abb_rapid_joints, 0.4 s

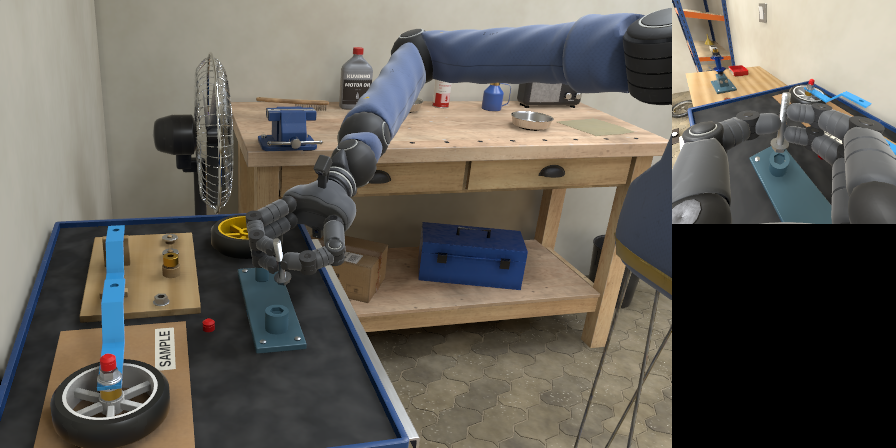R joints 68 68 -88 128 -3 -12 162, 741 -127 118, 63 74 -26, 77 -64 5, 4, tips 0 -15 158, 15 12 159, -15 11 160. Torso joints 734. Camera 910 666 531, -27 -87 -40, -96 28 5
MoveAbsJ [68.0,68.4,-87.8,127.9,-2.5,-12.2,161.6], vmax, fine, tool0;
g_MoveTo 4.1;
Set_thumb [0.0,-15.0,158.2];
Set_index [15.2,12.4,159.0];
Set_middle [-15.2,10.7,160.3];
Set_torso [733.6];

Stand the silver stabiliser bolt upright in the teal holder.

MoveAbsJ [52.3,62.6,-87.9,131.4,31.1,-30.0,139.1], vmax, fine, tool0;
g_MoveTo 0.0;
Set_thumb [0.0,-9.6,154.8];
Set_index [15.2,8.5,156.8];
Set_middle [-15.2,5.4,157.5];
